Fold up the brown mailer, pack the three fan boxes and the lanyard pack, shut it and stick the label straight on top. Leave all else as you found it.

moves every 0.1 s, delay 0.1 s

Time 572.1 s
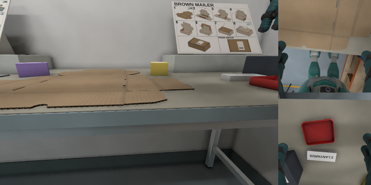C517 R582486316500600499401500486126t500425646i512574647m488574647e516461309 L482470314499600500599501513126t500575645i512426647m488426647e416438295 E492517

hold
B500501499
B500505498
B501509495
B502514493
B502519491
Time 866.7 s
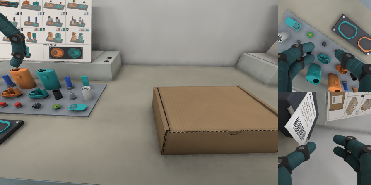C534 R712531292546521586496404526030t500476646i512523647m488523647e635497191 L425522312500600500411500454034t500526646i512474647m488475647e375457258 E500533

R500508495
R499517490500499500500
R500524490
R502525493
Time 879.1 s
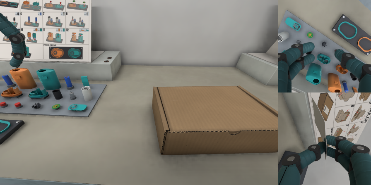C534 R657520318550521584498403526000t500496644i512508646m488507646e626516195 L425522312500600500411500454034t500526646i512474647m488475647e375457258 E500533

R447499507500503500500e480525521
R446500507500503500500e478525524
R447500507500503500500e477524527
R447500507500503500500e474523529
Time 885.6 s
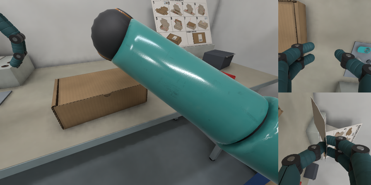C534 R498521355515521597488403523000t500496644i512508646m488507646e548531258 L425522312500600500411500454034t500526646i512474647m488475647e375457258 E500533

R472503458
R474505463
R477507468
R479510475
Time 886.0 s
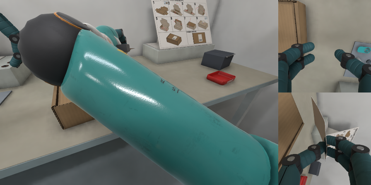C533 R487523338514521597488403523000t500496644i512508646m488507646e542536250 L425522312500600500411500454034t500526646i512474647m488475647e375457258 E500533

R481512480500499500500
R483514484e493501493
R485514487500500500500e493500495
R491509493
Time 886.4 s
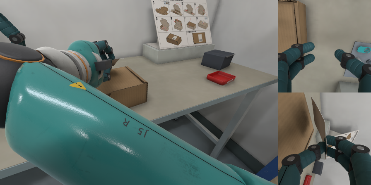C534 R479528330513521597488403523000t500496644i512508646m488507646e537537245 L425522312500600500411500454034t500526646i512474647m488475647e375457258 E500533

hold
R500500500
hold
R500501500 L502500502
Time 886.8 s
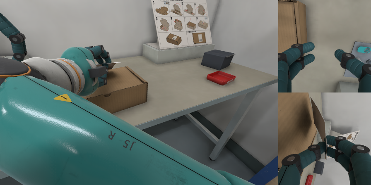C534 R477530329513521597488403523000t500496644i512508646m488507646e536537245 L425522312500600500411500454034t500526646i512474647m488475647e375457258 E500533

R500504500500498500500 L515502511
R501507501499497499500 L529505521
R503509500497498498500 L536506526
R503509498494499497500 L536506527
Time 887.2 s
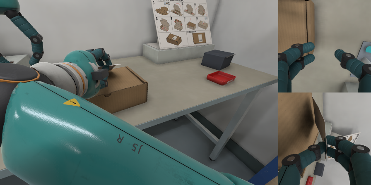C533 R477531329511522597487404523000t500496644i512508646m488507646e537538244 L431523317500600500411500454034t500526646i512474647m488475647e380459264 E500533

R501509496492500495500 L535506526
R501509496491500494500 L535506526
R502509497489500493500 L536506526
R502508497488500493500 L536505527
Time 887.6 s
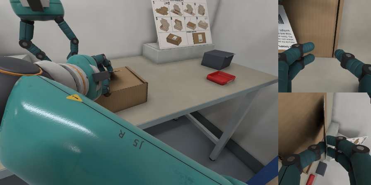C533 R478536327512531594481408533000t500496644i512508646m488507646e536538243 L446526328500600499411499454034t500526646i512474647m488475647e394463276 E500533

R501504498492500496500 L535506526
L535506525
L531510523
R500500500 L526514520
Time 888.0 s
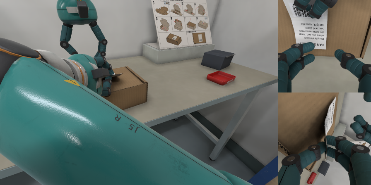C534 R479538326515541590475413543000t500496644i512508646m488507646e534537244 L462528339500600499411499454034t500526646i512474647m488475647e411466285 E500533

L516520512
L507523505
L501522501
L500517500
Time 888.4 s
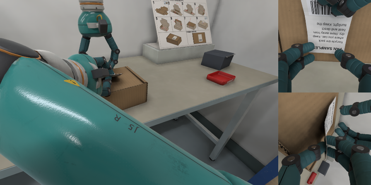C534 R479538326515541590475413543000t500496644i512508646m488507646e534537244 L469536345500600500411499454034t500526646i512474647m488475647e422471289 E500533

L500514500
L500511500
L499509500500501500500
hold
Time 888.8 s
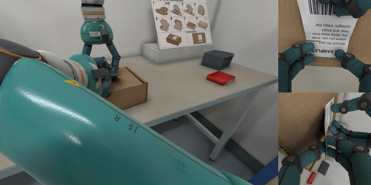C533 R478538327514541590475413543000t500496645i512508646m488507646e534537244 L470541345500600500411500454035t500526645i512474647m488475647e423474289 E500533

hold
L499508500
Rt500518490i500482491m500481490 Lm500499500
Rt500506497i500494497m500493497 L499507500
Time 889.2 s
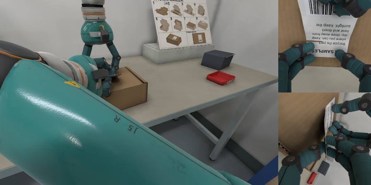C533 R478539326514541590475413543000t500496645i512507646m488507646e534537244 L470542345499600500411500454035t500527645i512475647m488475646e423474289 E500533

R501498501t500499500i500501500m500501500 L499506500
R501497501t500498500i500502500m500502500
R501497501t500497500i500503500m500503500 Lm500499501
R501497501t500496500i500504500m500504500
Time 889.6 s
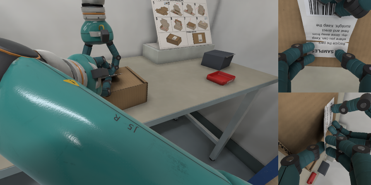C533 R478538326514541590475413543000t500494645i512509646m488509646e534537244 L470541345499600500411500454035t500527645i512475647m488475646e423473289 E500533

R502497500t500491500i500505500m500505500
R503498497t500491499 Lm500498501
R504499495t500492499
R505499492
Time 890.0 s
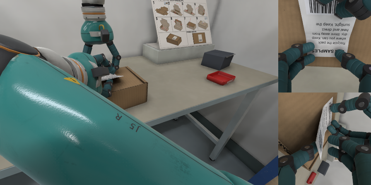C533 R479537326514541590475413543014t500483646i512514646m488513646e534537244 L470541345500600500411500455034t500526645i512475647m488475646e423473289 E500533

R506498489
R507499487t500501499 Li500499500
R507499485t500503499
R508500484 Lt500502501m500498501
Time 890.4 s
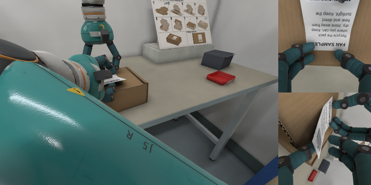C533 R481537322514541590475413543017t500480646i512514646m488514646e536539242 L470541345500600500411500455033t500525645i512475646m488475647e423473289 E500533

R508501483t500504499
R510502483t500503500m500501501e510507492
R510502482e511507492
R506502489t500502500 Lt500503501
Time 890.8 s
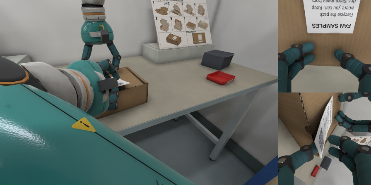C533 R485537314514541590475413543013t500484645i512514646m488514647e540542237 L470541345500600501411500455034t500525645i512474646m488475647e422474289 E500533

Rt500501500
R500500501
Rt500500501
Rt500495501i500505501m500504500
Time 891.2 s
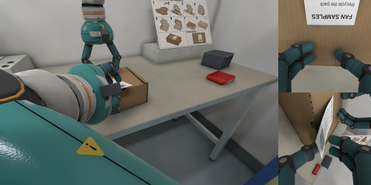C533 R486538312514541590475413543012t500485645i512514646m488515647e542543236 L470541345500600501411500455034t500525645i512474646m488475647e422473289 E500533

R499500501t500485501i500513501m500513500 Lt500504501
R499499502t500479499i500516500m500516499 Lm500497501
R499498502t500480499
R499498502t500486499
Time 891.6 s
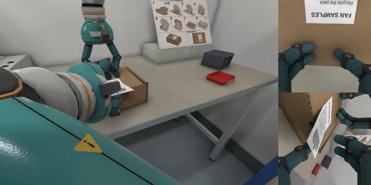C533 R486537312514541590475413543040t500469646i512526647m488527647e541543236 L470541345500600501411500455034t500526645i512474646m488475647e422473289 E500533

R500499501t500492499m500502500 Lt500504501
R500499500 Lt500505501
R500499500t500499499
R499498501t500505500
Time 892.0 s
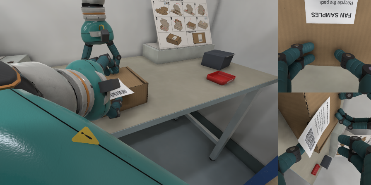C533 R486536313515541590475413543054t500459645i512531646m488531646e541543237 L470541345500600501411500455034t500526645i512474646m488475647e422473289 E500533

R499498502t500508501
R499499502t500507501
R499499502
R499499502 Lt500505502
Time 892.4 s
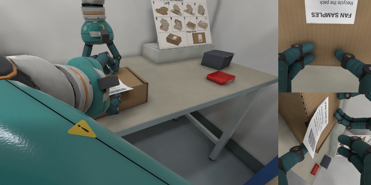C533 R485535313515541590475413543048t500466645i512531646m488531646e540543237 L470541345500600501411500455034t500526645i512474646m488475647e422473289 E500533

Rt500501500
Lm500496501
Lt500506501
hold
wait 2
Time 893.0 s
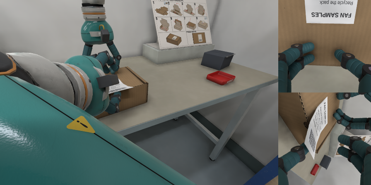C533 R485535313515541590475413543046t500468645i512531646m488531646e540542237 L470541345500600501411500455034t500526645i512474646m488475647e423473289 E500533

R499500501
hold
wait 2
R500502500t500505500i500495500m500496500 Lt500506502
R500503500
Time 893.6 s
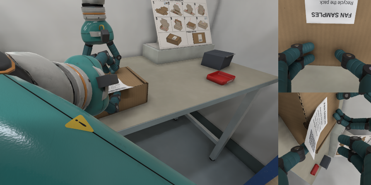C533 R485535313515541590475413543046t500468645i512531646m488531646e540542237 L470541345500600501411500455035t500526645i512474646m488475646e422473289 E500533

R500503500i500495500m500496500
R500503500t500505500i500495500m500496500 Lm500496501
R500503500i500495500m500496500
R500503500t500504500i500495500m500496500
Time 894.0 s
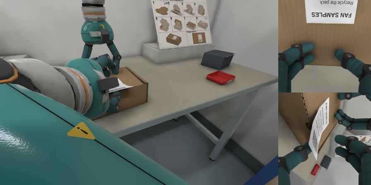C533 R485536313515541590475413543034t500474645i512525646m488526646e540543237 L470541345500600501411500455035t500526646i512474646m488474647e423473289 E500533

R500503499t500504500i500495500m500496500
R501504499t500504500i500495500m500496500
R501503500t500504500i500495500m500496500
R500503500t500504500i500495500m500496500
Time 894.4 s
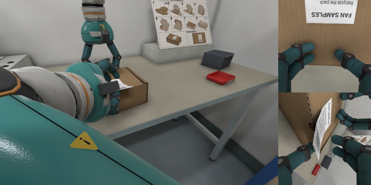C533 R485537312515541590475413543024t500479645i512519646m488521646e541543236 L470541345500600501411500455035t500526646i512474646m488474647e423473289 E500533

R500503500t500504500i500495500m500496500
R500503500t500504500i500495500m500496500
R500503500t500504500i500495500m500496500
R500503499t500504500i500495500m500496500 Lt500507501m500497501
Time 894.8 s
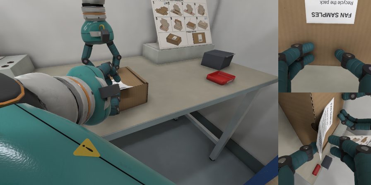C533 R485538312515541590475413543014t500484645i512513647m488516646e541543236 L470541345500600501411500455035t500526646i512474646m488474647e423473289 E500533

R501503499t500504500i500495500m500496500
R501503500t500504500i500495500m500496500
Rt500504500i500495500m500496500
Rt500504500i500496500m500496500 L497504499
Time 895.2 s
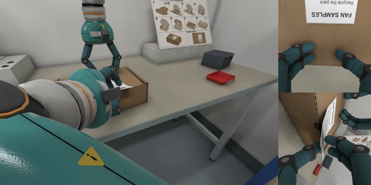C533 R486539312515541590475413543004t500488645i512508647m488512646e542544235 L470541345500600501411500455036t500528645i512474646m488474647e423473289 E500533

Rt500504500m500496500 L497497499t500505501
R499499500501500500500t500504500i500499500m500496500 L497488500498499499500
R499495500504500502500t500504500m500496500 L499477501495499495500t500495499i500503500m500504499
R499491501508500505500t500505498i500495498m500497499 L500472500490500492500t500486496i500508498m500510497
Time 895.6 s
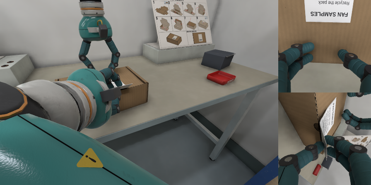C534 R486539312515540590475413543000t500491646i512506647m488509647e542544235 L469539345500600499411500454042t500532646i512474646m488472647e422472289 E500533

R498488502510500506500t500516491i500486493m500488494 L499472500487500490500t500495499i500500501m500502499
R498486504510500506500t500525484i500478488m500481489 L500475500487500489500i500498500
R498485505510500506500t500527482i500476486m500478488 L500485500492500493500i500496501
R498485505509500505500t500527482i500475486e504498507 L500496500
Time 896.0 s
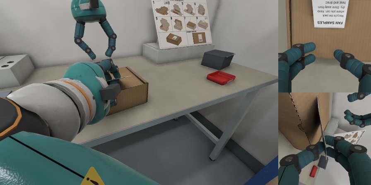C534 R485533313512527595483406529000t500494645i512505647m488507646e544544235 L469526345515597482412505453032t500525645i512476646m488476646e426469289 E500533

R498491503506500503500t500526483
Ri500476487
R500501500
hold
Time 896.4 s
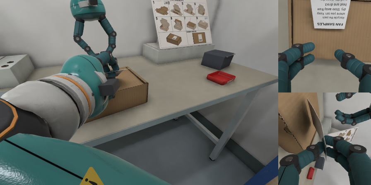C534 R484529314511521597487403522000t500494644i512504646m488506646e545544237 L469526345516597481412505454034t500526645i512475647m488475646e427468290 E500533

hold
hold
L499501500
R501501499
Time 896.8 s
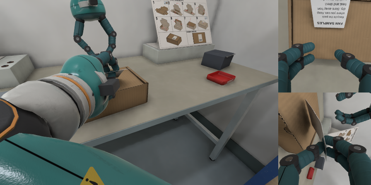C534 R484529314511521597487403522000t500494644i512504646m488506645e545544237 L469526345516597481412505454034t500526645i512475647m488475646e427469290 E500533

L499501500
hold
hold
R495501509
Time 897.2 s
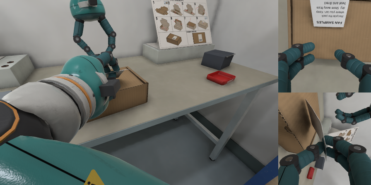C534 R485529314511521597487403522000t500494644i512504646m488506645e545544237 L469526345516597481412505454034t500526645i512475647m488475646e427469290 E500533

R490501519500501500500
R487501523
R487501522499501500500
R488501520
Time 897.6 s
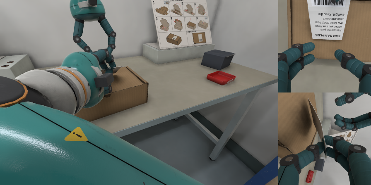C534 R481530321512521597487403522000t500494644i512504646m488506645e541541240 L469526345516597481412505454034t500526645i512475647m488475646e427469290 E500533

R490502519500501501500
R493505514
R496508508500500500500
R499509502497500498500
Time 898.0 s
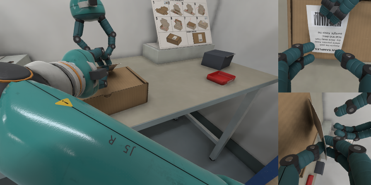C534 R477531329513521597488403523000t500494644i512504646m488506645e536538244 L469526345516597481412505454034t500526645i512475647m488475646e427469290 E500533

R500509498493500496500
R501509496491499495500e498498501
R502509496490500495500e498498502 L500502500
R503508497489500494500 L500512499
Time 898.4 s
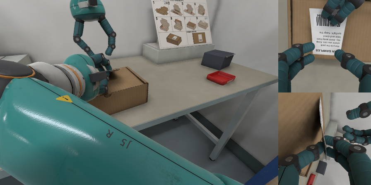C533 R477536328514530594482407532000t500494644i512504646m488506645e535537244 L469526345516597481412505454034t500526645i512475647m488475646e427469290 E500533

R502508497488500494500 L500523498
R500504498493500496500 L501526498
R500502499497500498500 L501525499
R500501499 L500522499
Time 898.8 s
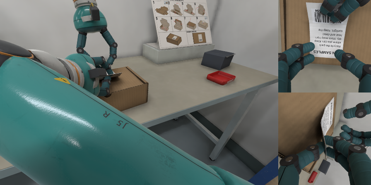C534 R478538327517541590476413544000t500494644i512504646m488506646e533536244 L470535344516597481412505454034t500526645i512475647m488475646e427473289 E500533

L501517499
L501513499
L500511499
Rt500525484i500476485 L500510500
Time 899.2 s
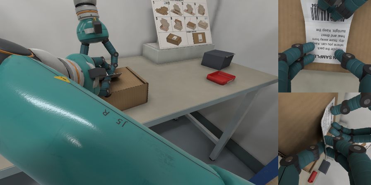C533 R478538327517541589476414545000t500494644i512504647m488506645e532536244 L470541344516597481412505454034t500526645i512475647m488475646e427476289 E500533

Lt500501501
Lm500500501
hold
R500500500t500520489i500481490m500485493
